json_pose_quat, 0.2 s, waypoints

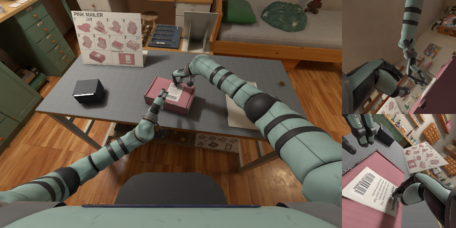R 614 -30 91, 4 5 -100, 58 81 7, 0, tips 10 40 102, 18 39 104, 3 42 105. L 502 30 130, 88 -26 -39, -32 28 -91, 27, tips 13 -17 105, 17 -56 105, 3 -57 106. Base. Head 0 55. Camera 84 1 624, 54 0 -84, 0 -100 0
{"right": {"position": [0.614, -0.030, 0.091], "rotation": [0.011, 0.305, 0.952, 0.032], "gripper": 0.000, "thumb": [0.010, 0.040, 0.102], "index": [0.018, 0.039, 0.104], "middle": [0.003, 0.042, 0.105]}, "left": {"position": [0.502, 0.030, 0.130], "rotation": [0.369, -0.437, 0.708, -0.413], "gripper": 0.027, "thumb": [0.013, -0.017, 0.105], "index": [0.017, -0.056, 0.105], "middle": [0.003, -0.057, 0.106]}, "base": [0.000, 0.000, 0.000], "head": [0.002, 0.959]}

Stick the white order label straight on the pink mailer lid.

{"right": {"position": [0.597, -0.025, 0.090], "rotation": [0.011, 0.301, 0.953, 0.033], "thumb": [0.015, 0.051, 0.098], "index": [0.017, 0.031, 0.100], "middle": [0.003, 0.038, 0.103]}, "left": {"position": [0.505, 0.053, 0.148], "rotation": [0.331, -0.425, 0.738, -0.407], "gripper": 0.023, "thumb": [0.012, -0.021, 0.105], "index": [0.018, -0.056, 0.105], "middle": [0.003, -0.056, 0.105]}, "head": [-0.005, 0.957]}
